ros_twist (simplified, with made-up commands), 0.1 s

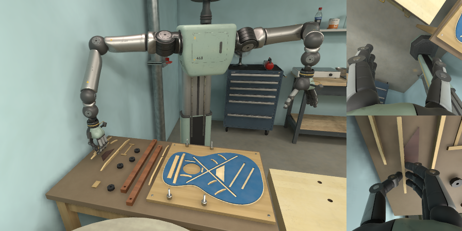R 209 -652 51, 0 0 -100, 43 90 0, 3, tips 0 -12 145, 23 10 147, 0 9 147, -23 9 147. L 371 413 277, -1 1 -100, 0 -100 -1, 126, tips 0 76 145, 23 -74 147, 0 -74 147, -23 -74 147. Base. Camera 1226 -391 670, -90 15 -41, 17 98 -3

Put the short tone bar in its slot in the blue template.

right_twist: {linear: {x: 0.103, y: 0.197, z: 0.046}, angular: {x: -0.02, y: -0.01, z: -0.10}}
right_gripper: {position: 0.000}
right_thumb: {thumb_x: 0.000, thumb_y: 0.000, thumb_z: 0.000}
right_index: {index_x: 0.000, index_y: 0.000, index_z: 0.000}
right_middle: {middle_x: 0.000, middle_y: 0.000, middle_z: 0.000}
right_ring: {ring_x: 0.000, ring_y: 0.000, ring_z: 0.000}
left_twist: {linear: {x: 0.000, y: 0.000, z: 0.000}, angular: {x: 0.00, y: 0.00, z: 0.00}}
left_gripper: {position: 0.126}
left_thumb: {thumb_x: 0.000, thumb_y: 0.000, thumb_z: 0.000}
left_index: {index_x: 0.000, index_y: 0.000, index_z: 0.000}
left_middle: {middle_x: 0.000, middle_y: 0.000, middle_z: 0.000}
left_ring: {ring_x: 0.000, ring_y: 0.000, ring_z: 0.000}
cmd_vel: {linear: {x: 0.000, y: 0.000}, angular: {z: 0.00}}
